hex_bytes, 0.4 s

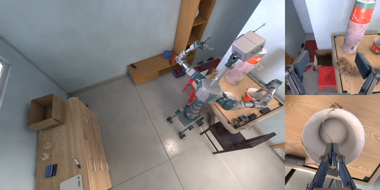R 1371 1338 797, -9 99 12, 73 -2 69, 0. L 763 967 1237, 90 36 27, 28 2 -96, 96. Base. Camera 2314, -6 86 51, 100 6 0

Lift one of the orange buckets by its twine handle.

77781BB2E81D81F8CCCCE800800800800800800000800800800
